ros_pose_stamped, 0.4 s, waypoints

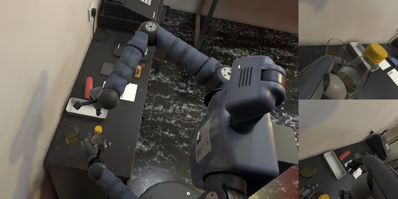R 527 -170 315, 2 -1 -100, 48 -87 2, 46, tips 15 16 124, 23 77 125, 6 77 125, -10 40 66, -22 39 59. L 508 -134 96, -28 -80 -53, -96 25 14, 96, tips 15 8 124, 24 -103 125, 6 -102 126, -10 -41 64, -21 -39 58. Camera 348 472 1281, -3 -60 -80, -98 -14 14
right_pose: {position: {x: 0.5272, y: -0.1703, z: 0.3149}, orientation: {x: 0.968, y: 0.250, z: 0.006, w: 0.007}}
right_gripper: {position: 0.0463}
right_thumb: {thumb_x: 0.0147, thumb_y: 0.0160, thumb_z: 0.1244}
right_index: {index_x: 0.0234, index_y: 0.0773, index_z: 0.1249}
right_middle: {middle_x: 0.0061, middle_y: 0.0773, middle_z: 0.1253}
right_ring: {ring_x: -0.0098, ring_y: 0.0404, ring_z: 0.0662}
right_little: {little_x: -0.0216, little_y: 0.0395, little_z: 0.0592}
left_pose: {position: {x: 0.5085, y: -0.1338, z: 0.0959}, orientation: {x: 0.561, y: -0.670, z: 0.247, w: 0.419}}
left_gripper: {position: 0.0957}
left_thumb: {thumb_x: 0.0152, thumb_y: 0.0082, thumb_z: 0.1238}
left_index: {index_x: 0.0240, index_y: -0.1026, index_z: 0.1253}
left_middle: {middle_x: 0.0058, middle_y: -0.1023, middle_z: 0.1256}
left_ring: {ring_x: -0.0099, ring_y: -0.0410, ring_z: 0.0643}
left_little: {little_x: -0.0214, little_y: -0.0392, little_z: 0.0580}

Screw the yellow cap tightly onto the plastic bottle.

right_gripper: {position: 0.0461}
right_thumb: {thumb_x: 0.0149, thumb_y: 0.0162, thumb_z: 0.1244}
right_index: {index_x: 0.0235, index_y: 0.0773, index_z: 0.1249}
right_middle: {middle_x: 0.0066, middle_y: 0.0778, middle_z: 0.1253}
right_ring: {ring_x: -0.0099, ring_y: 0.0406, ring_z: 0.0656}
right_little: {little_x: -0.0214, little_y: 0.0395, little_z: 0.0590}
left_pose: {position: {x: 0.5101, y: -0.1286, z: 0.0978}, orientation: {x: 0.561, y: -0.670, z: 0.247, w: 0.419}}
left_gripper: {position: 0.0958}
left_thumb: {thumb_x: 0.0154, thumb_y: 0.0083, thumb_z: 0.1238}
left_index: {index_x: 0.0240, index_y: -0.1026, index_z: 0.1258}
left_middle: {middle_x: 0.0058, middle_y: -0.1025, middle_z: 0.1256}
left_ring: {ring_x: -0.0099, ring_y: -0.0400, ring_z: 0.0659}
left_little: {little_x: -0.0214, little_y: -0.0393, little_z: 0.0595}
